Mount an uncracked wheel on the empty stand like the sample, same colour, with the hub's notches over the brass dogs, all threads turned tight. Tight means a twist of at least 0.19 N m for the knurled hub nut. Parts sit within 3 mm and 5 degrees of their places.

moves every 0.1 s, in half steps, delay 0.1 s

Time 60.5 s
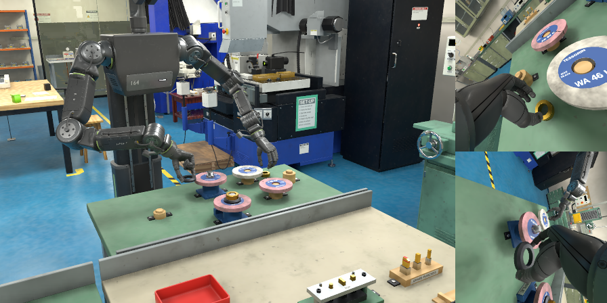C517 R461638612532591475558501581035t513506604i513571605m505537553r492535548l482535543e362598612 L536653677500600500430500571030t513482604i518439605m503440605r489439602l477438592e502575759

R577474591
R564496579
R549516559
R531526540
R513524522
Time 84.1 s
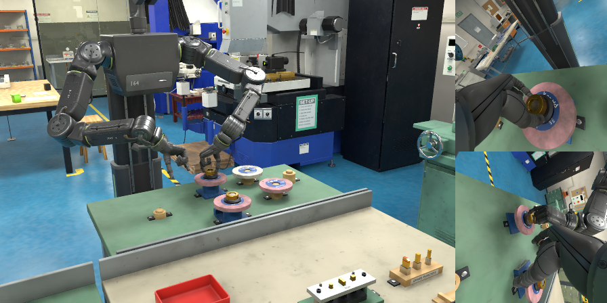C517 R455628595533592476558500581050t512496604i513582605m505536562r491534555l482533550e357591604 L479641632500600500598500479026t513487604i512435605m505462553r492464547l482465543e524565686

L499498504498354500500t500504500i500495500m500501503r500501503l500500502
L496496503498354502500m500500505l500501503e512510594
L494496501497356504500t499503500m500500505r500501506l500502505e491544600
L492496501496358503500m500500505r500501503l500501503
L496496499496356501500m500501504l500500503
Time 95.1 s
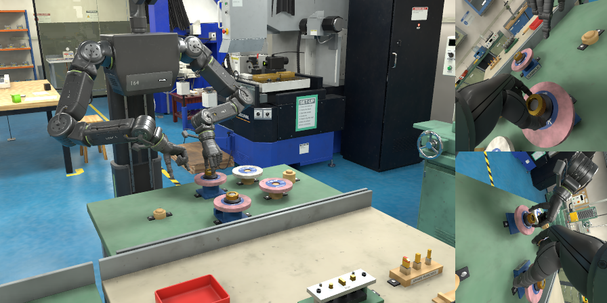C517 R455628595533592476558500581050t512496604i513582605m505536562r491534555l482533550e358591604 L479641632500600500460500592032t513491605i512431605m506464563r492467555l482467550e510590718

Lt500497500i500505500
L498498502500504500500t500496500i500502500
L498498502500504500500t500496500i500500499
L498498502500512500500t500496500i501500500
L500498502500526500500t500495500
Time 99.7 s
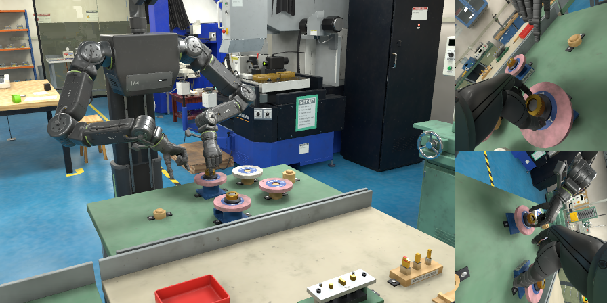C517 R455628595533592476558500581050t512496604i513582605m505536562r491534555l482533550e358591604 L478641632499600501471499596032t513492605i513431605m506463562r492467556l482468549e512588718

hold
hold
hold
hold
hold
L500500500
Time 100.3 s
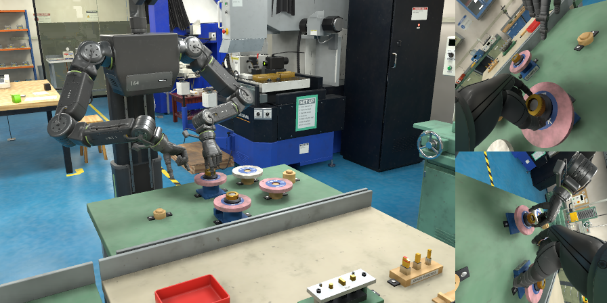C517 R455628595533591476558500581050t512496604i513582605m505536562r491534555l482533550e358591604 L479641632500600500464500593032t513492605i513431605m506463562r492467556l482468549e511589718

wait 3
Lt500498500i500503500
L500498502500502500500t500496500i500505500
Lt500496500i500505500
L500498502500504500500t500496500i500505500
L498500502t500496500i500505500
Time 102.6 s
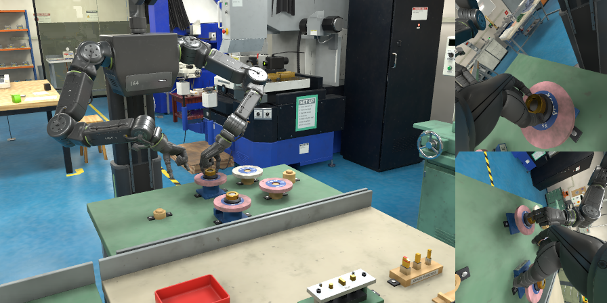C517 R454628595533591476558500581050t512496604i513582605m505536562r491534555l482533550e357591604 L479642632501600500600499506021t514484604i513437605m506463554r492466549l482466543e526566695

L498498502502600500500
L498498502502558500500m500499499r500499499l500499500
L498498502
hold
hold
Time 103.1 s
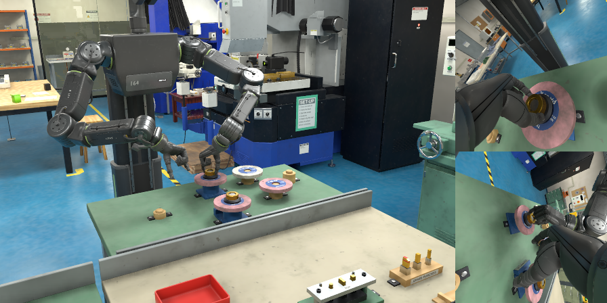C517 R455628595533591476558500581050t512496604i513582605m505536562r491534555l482533550e357591604 L479641632499600500589500455022t514484604i513437605m506462553r492465547l482465543e521565681

hold
L498498502500494498500t500491498i501510498
L498498502500482498500t500501500i500501500e505496507
L498498502500446500500i500499500
L500500502500408500500t500501500i500498500
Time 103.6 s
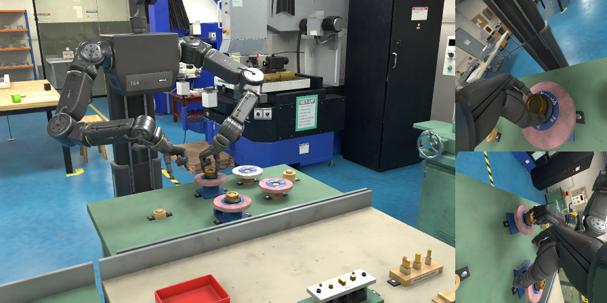C517 R455628595533591476558500581050t512496604i513582605m505536562r491534555l482533550e357591604 L479641632500600500591500459024t514486604i513437605m506462553r492465547l482465543e521565681

L499500504500380500500t500501500i500498500e537492588
L499498504500366500500t500502500i500497500
L499498504500362500500t500505500i500495500m500501504r500501503l500500502
L497498504498362502500t499504500m500502506l500501503
L494498503497364504500m500501506l500502505e502528593
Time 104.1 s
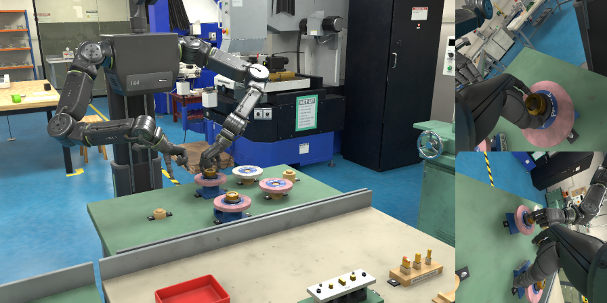C517 R455628595533592476558500581050t512496604i513582605m505536562r491534555l482533550e357591604 L479642632502600501592497538030t514490604i513431605m506463555r492466549l482465544e527563696

L492496501496366503500m500500505r500500505
L494496501496364503500m500500504l500500502
L500494498496358499500l501500501
L502494498494354499500r500500502l501500501
L503494496494356497500
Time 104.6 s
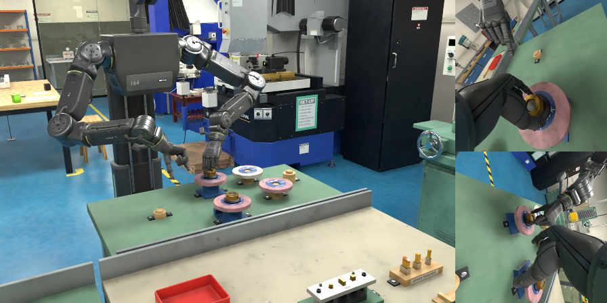C517 R455628595533592476558500581050t512496604i513582605m505536562r491534555l482533550e357591604 L478642632500600503526498597032t513492604i513430605m506464562r492466554l482467548e524573713

L502494498494388497500l500500501
L502496498496430497500l500500501
hold
hold
hold
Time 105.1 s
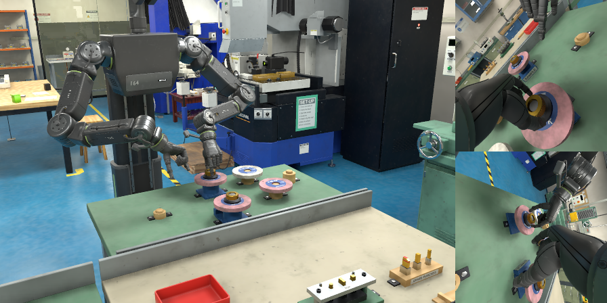C517 R455628595533592476558500581050t512496604i513582605m505536562r491534555l482533550e358591604 L479641632500600500468500595032t513492604i513430605m506464562r492466556l482467550e513587717

hold
Lt500495500i500504500
L498500502500502500500
Lt500495500i500505500
L500500502500504500500t499496500i499505500
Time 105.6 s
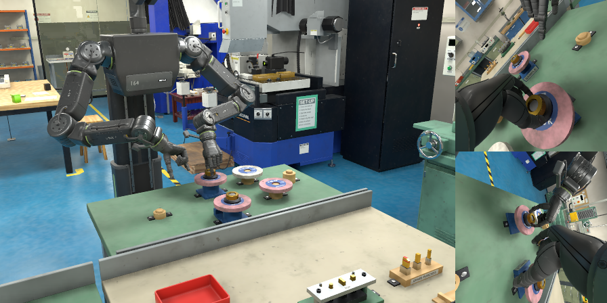C517 R455628595533591476558500581050t512496604i513582605m505536562r491534555l482533550e358591604 L479641632500600500467500594027t513488604i513433605m506464562r492466556l482467550e512588717

Lt499496500i499505500
L500498502500506500500t500501500i500501500
L498498502500512500500t501494499i501507499r500500499
L498498502500526500500t501486497i502514497m500500498r500500497l500500498
L498500502500558500500t501482496i502518495m500500497
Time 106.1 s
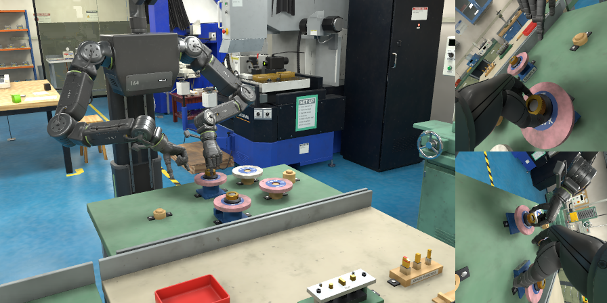C517 R455628595533592476558500581050t512496604i513582605m505536562r491534555l482533550e358591604 L479641632500600500472500596023t513486604i513437605m506464562r492466555l482467550e513587717

L498500502500592500500l501500498
L498498502500616500500t500482496i502519495m500500497r500500498l501500498
L497498504500628502500i503519496r500500498
L500498502500630502500m500500497r500500498l500500498
L502498502498630502500
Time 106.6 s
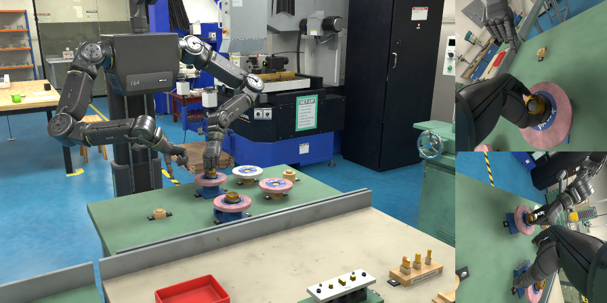C517 R455628595533592476558500581050t512496604i513582605m505536562r491534555l482533550e358591604 L478642632501600501537498593021t512484604i512437605m506464557r492466551l483467546e522576715

L504498501498630502500t503482497m500500497r499500498l500500498
L502498498498632502500
L500498500500634502500r500500498l500499498
L496498499499636504500t500484496m500499499r500499498e475506404
L496498499501636504500
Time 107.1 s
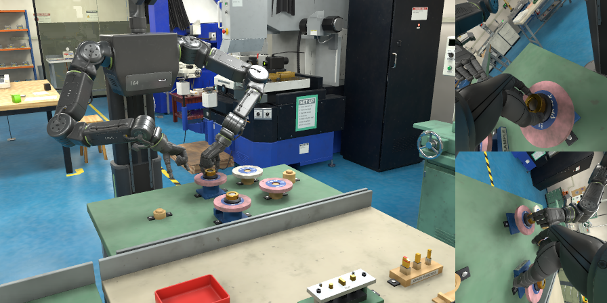C517 R454628595533591476558500581050t512496604i513582605m505536562r491534555l482533550e357591604 L479642632502600500596498529021t515484605i513437605m506464554r492466549l482466544e527565699

L496498501502628502500
L496498501502594502500
L496496501502556500500
hold
Lt498483496m500499499r500499499l500499500
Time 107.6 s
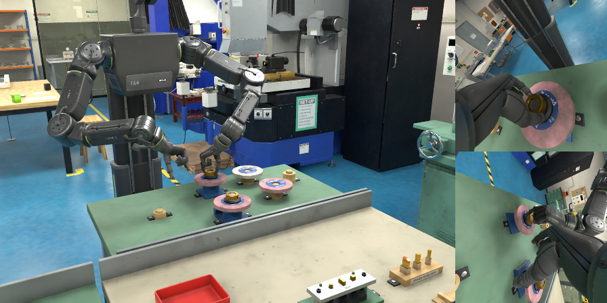C517 R455628595533591476558500581050t512496604i513582605m505536562r491534555l482533550e358591604 L479642632500600500593500463022t515484604i513437605m506463553r492465548l482466543e522566683

hold
hold
L498498502500494500500t499491498i501510498
L498498502500482500500t501500500i500501500m500501501r500501500l500501500
L498498502500446500500t500501500i500499500e517498537
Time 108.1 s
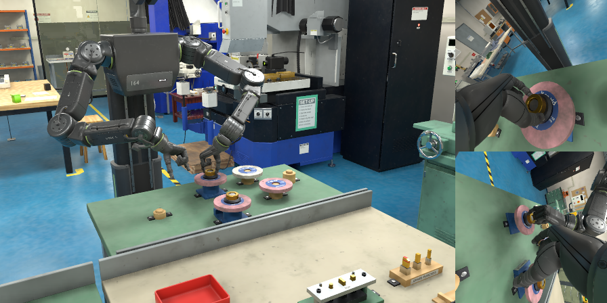C517 R455628595533592476558500581050t512496604i513582605m505536562r491534555l482533550e357591604 L479642632500600500593500463023t514485604i514437605m506462553r492465547l482465543e521566683

L498498502500410500500t500501500i500498500
L498500502500380500500t501501500i500498500
L499500504500366500500t501502500i500498500e532486591
L499500504500360500500t500505500i500496500m500500503r500500503l501501502
L497498506498360502500t498504500i499496500m500500505r500501503l501501504e512506590
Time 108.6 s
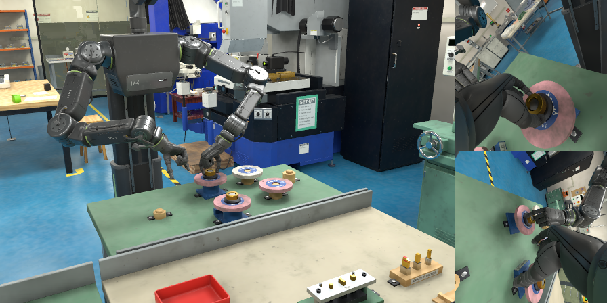C517 R455628595533592476558500581050t512496604i513582605m505536562r491534555l482533550e357591604 L479642632501600501596498527027t515488604i514433606m506463554r492466547l482466543e526565694

L494496503498360502500m500500505r500501506e490546602
L492496501496362503500m500500505r500500504
L496494499496360501500m500500504r500500502l500500501
L500496498494358499500r500500502l500500501
L503494496494356497500l500500501
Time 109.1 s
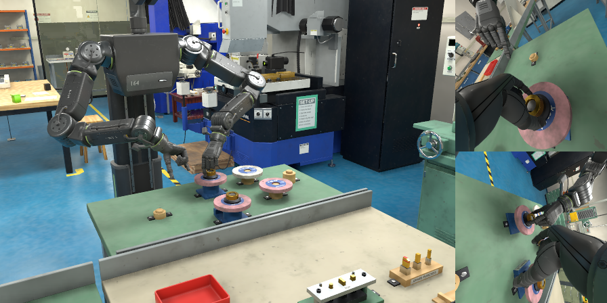C517 R455628595533592476558500581050t512496604i513582605m505536562r491534555l482533550e357591604 L478642632500600503535498594032t513491604i513430606m506463561r492466553l482467547e524573713

L504496497494360497500l500500501
L504496499496396497500r500500501l500500501
L502496500496438497500l500500501
Ll500500502
hold
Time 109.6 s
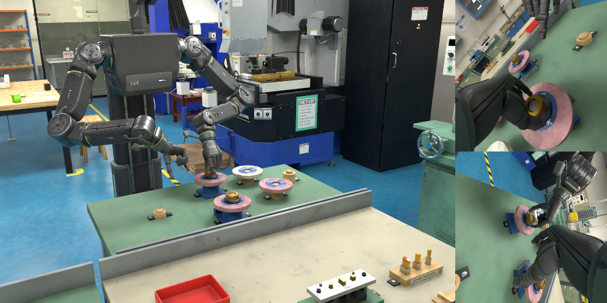C517 R454628595533591476558500581050t512496604i513582605m505536562r491534555l482533550e358591604 L479641632499600500464500593032t513491604i513430606m506463562r492467555l482467549e511589718

L500500502
hold
Lt500495500i500504500
L498500502500502500500
Lt500495500i500504500
L500500502500504500500t500496500i500505500
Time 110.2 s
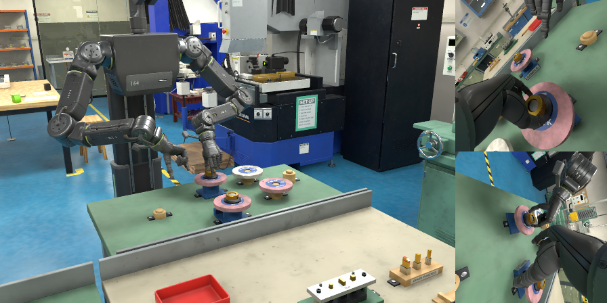C517 R455628595533591476558500581050t512496604i513582605m505536562r491534555l482533550e358591604 L479641632500600500462500593028t513488604i513433606m506463562r492467555l482467550e510590718

Lt499496500i500505500
L500498502500504500500t499501500i500501500
L500498502500508500500t500494499i501507499l501500499
L500498502500516500500t500487498i501514497m500500497r500500498l501500498
L500500502500542500500t501482496i502519495
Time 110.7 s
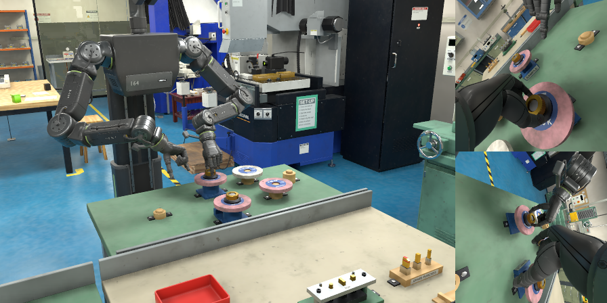C517 R455628595533591476558500581050t512496604i513582605m505536562r491534555l482533550e358591604 L479642632500600500465500594024t513486605i513436606m506463562r492467555l482467550e510590718

L498500502500580500500i502518496r500500497l500500498e555440495
L497500504500614500500t500481496i503519496m500500497l500500498
L499498504500634500500r500500498
L501498504500638502500m500500497r500500498l501500498
L504498501500638502500
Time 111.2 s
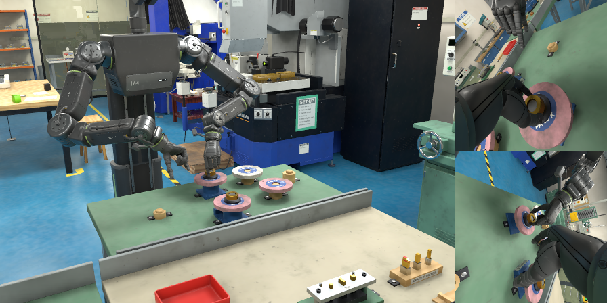C517 R455628595533591476558500581050t512496604i513582605m505536562r491534555l482533550e358591604 L478642632501600501518499598021t513484604i513437605m506463557r492467552l482467547e520579716

L504498499500636502500m500500498r500500498l500500498
L504498499498636502500
L502496498497640504500t501483496m500500498r500499498l500500498
L500496498499644504500
L498496498499646504500
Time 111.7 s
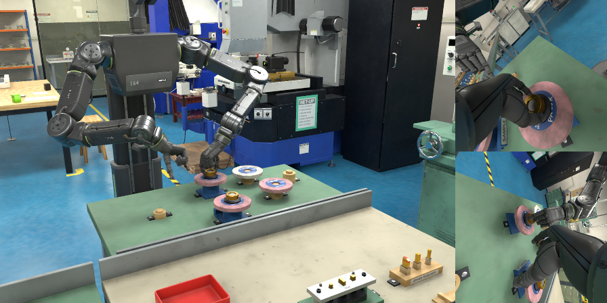C517 R454628595533591476558500581050t512496604i513582605m505536562r491534555l482533550e357591604 L479642632502600501590498544021t514484604i514437605m506463554r492467549l482467544e527566701

L496498497499646504500e461500384
L496496497501624504500i501519495m500499499r499499499l500499500e464486390
L496496497502584502500
hold
hold
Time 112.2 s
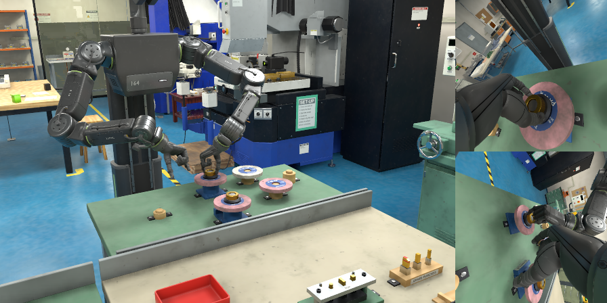C517 R455628595533592476558500581050t512496604i513582605m505536562r491534555l482533550e358591604 L479642632500600500591500459022t516484604i513438605m506462553r492465548l482466543e521566682

Lt496482496r500499499l500499499
hold
Lt497486497i502515497
L496498499500496500500t499495499i501506499
L496498499500486500500t501500500i500499500r500501501l500501501
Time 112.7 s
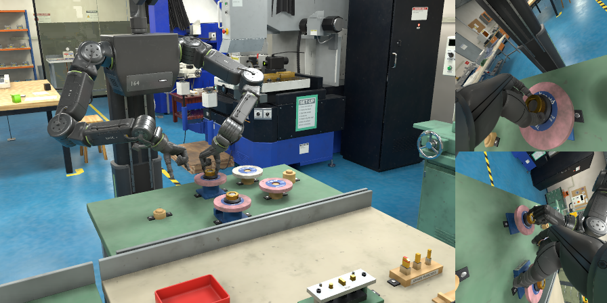C517 R455628595533592476558500581050t512496604i513582605m505536562r491534555l482533550e357591604 L479642632500600500588500452022t516484604i513437605m506462553r492464547l482465543e521565680

L496498499500454500500t501501500
L498498500500418500500t500502500i499499500e526496560
L500500502500388500500t500502500i500498500
L499498504498374500500t499504500i500495500m500500501
L499498504498368500500t498504500i500495500m500501504r500500502l501501502
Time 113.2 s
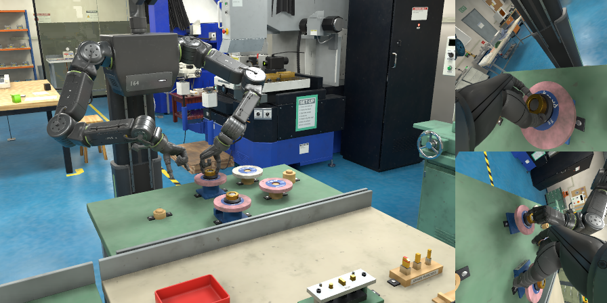C517 R455628595533591476558500581050t512496604i513582605m505536562r491534555l482533550e357591604 L479642631500600500599500485026t516487604i512435605m506462553r492465548l482466543e524565687

L499498504498368500500t497503500m500502506r500501505l501501504e528482578
L498498502498370502500m500501506r500500504e516496575
L494496501497372504500m500500505r500500502e499528581
L492496501497372504500t499500500r500500502l500500501
L494496501496370501500m500500502r500501502l500500501
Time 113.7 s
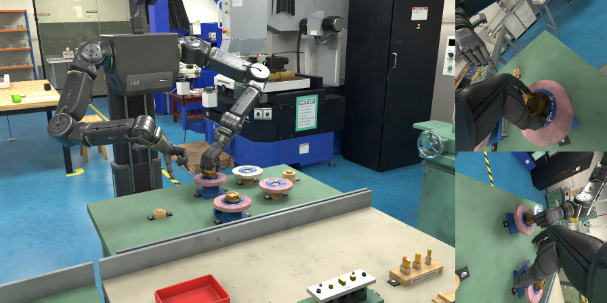C517 R455628595533592476558500581050t512496604i513582605m505536562r491534555l482533550e357591604 L479642632502600502574498568032t514491604i512430605m506464560r492466552l482467547e528564704

L498496500496366499500r500500502l500500501
L502494498494366499500r500500502l500500501
L503494496494396499500l500500501
L503496496494434499500l500500502
L502498498
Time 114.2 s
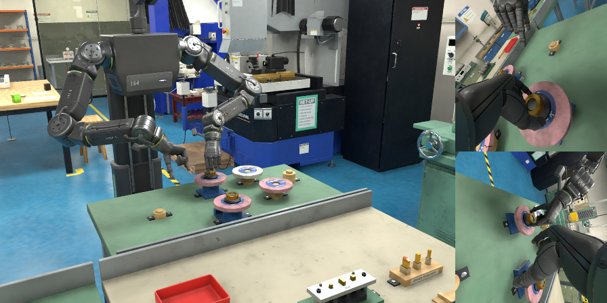C517 R455628595533591476558500581050t512496604i513582605m505536562r491534555l482533550e358591604 L478642632499600501497499600032t513491604i512430605m506464562r492466555l482467549e519580716

L502498500498490498500
L500498502
hold
hold
L498500502t499495500i500504500
L498500502500502500500
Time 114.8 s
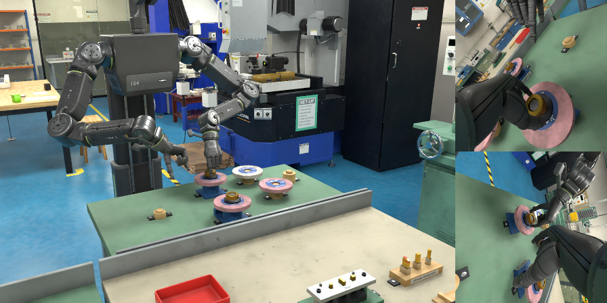C517 R455628595533591476558500581050t512496604i513582605m505536562r491534555l482533550e358591604 L479642632500600500485500599032t513491604i512430605m506464562r492466555l482467550e516583717

Lt500495500i500505500
L498500502500504500500t500496500i500505500
Lt500496500i500506500
L498498502500506500500i501505499
L500498502500512500500t501490498i502511498m500500498r500500498l501500498
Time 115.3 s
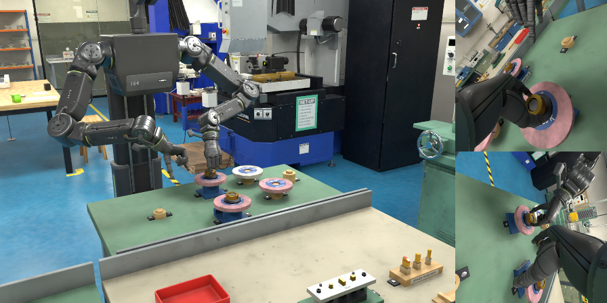C517 R455628595533592476558500581050t512496604i513582605m505536562r491534555l482533550e358591604 L479642632500600500486500599024t512486605i512435606m506464562r492466555l482467550e517583717

L500498502500526500500t501483496i502518496m500500497
L498500502502564500500t501482496i502518496r500500497l501500498
L498500502502600500500t500487498i501514498m500500497l501500498e551426465
L498500502500624500500t500488498r500500498
L500498502500630502500t501487498i503515497m500500497r500500498l500500498
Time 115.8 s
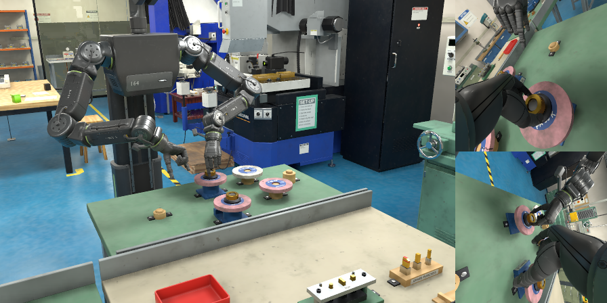C517 R455628595533591476558500581050t512496604i513582605m505536562r491534555l482533550e358591604 L478642632500600501515499599022t513484604i512436605m506464558r492466553l483467548e521577715

L504498501498628502500t501485497i503517496r500500498l500500498
L506498499498626502500t501483496i503519495m500500497r500500498l500500498
L502496498498630502500t501482496r500500498l500500498
L500496498498638502500r500499498
L498496498499644504500t498484497m500499499l500499499
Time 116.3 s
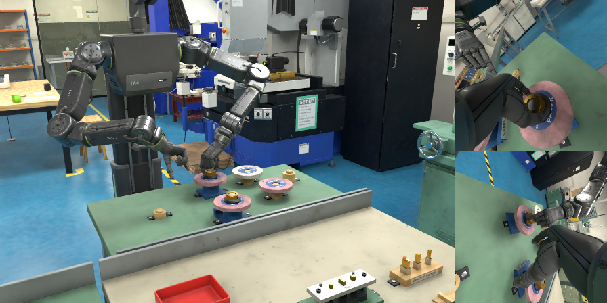C517 R454628595533591476558500581050t512496604i513582605m505536562r491534555l482533550e357591604 L479642632502600501585498552021t515483604i512436605m506463554r492467550l482467545e528563700

L498496498499648504500e460510390
L498496500502630502500
L496496499502588502500m500499499r499499499l500499499
hold
hold
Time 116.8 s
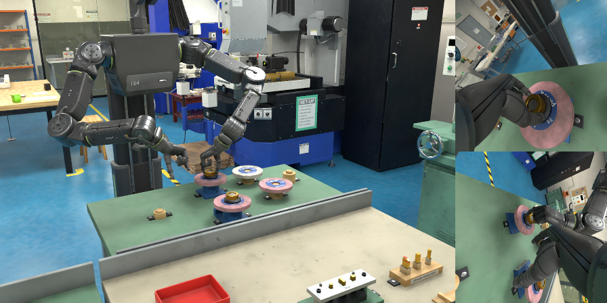C517 R455628595533592476558500581050t512496604i513582605m505536562r491534555l482533550e358591604 L479642632500600499594500466022t515484604i512437605m506462553r492465548l482466544e522564683

Lt497483496r500499499
hold
Lt497486497i502515497
L496498499500496500500t499495499i501506499
L496498499500486500500t500501500i500499500r500501500
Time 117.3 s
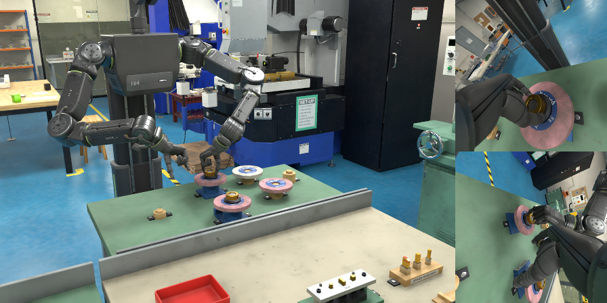C517 R455628595533592476558500581050t512496604i513582605m505536562r491534555l482533550e357591604 L479642632500600500591500459022t514484604i513437605m506462552r492464547l482465543e521565681

L496498499500448498500t500501500
L498498502500406498500t500501500i499498500e529496568
L499500504500374500500t500502500i500498500
L501500506500358500500t500505500i500495500m500500501r500500501l500500501
L499498506500356500500i500496500m500501504r500500503l500500502
